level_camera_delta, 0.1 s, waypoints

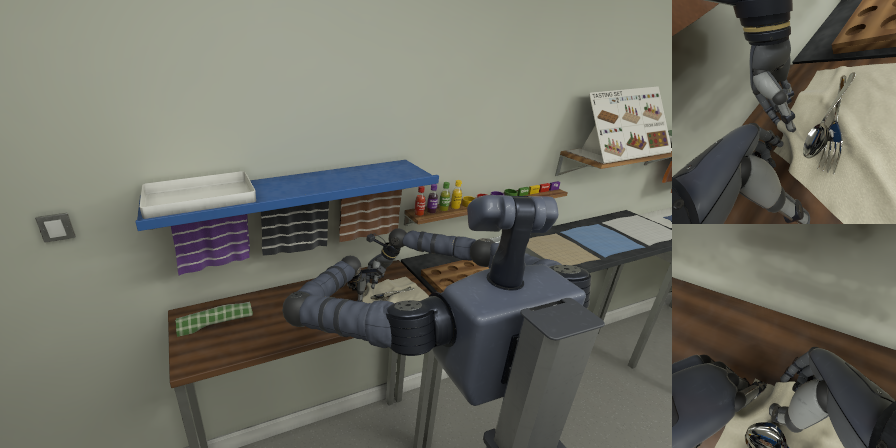R 128 940 1331, -26 82 -50, -32 42 85, 20, tips 15 23 124, 15 71 125, 7 44 74, -9 40 66, -21 39 59. L 89 951 1267, 7 100 -4, -16 -3 -99, 67, tips 15 12 123, 15 -96 126, 6 -43 74, -10 -40 66, -22 -39 59. Base. Camera 1816, 0 45 89, 100 1 0

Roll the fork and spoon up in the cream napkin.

R504500490494500498501t500500500i500500500m500500500r500500499l499500501 L500505499498500500499t500500500i501501500m500500500r500500500l500500500 B500500501
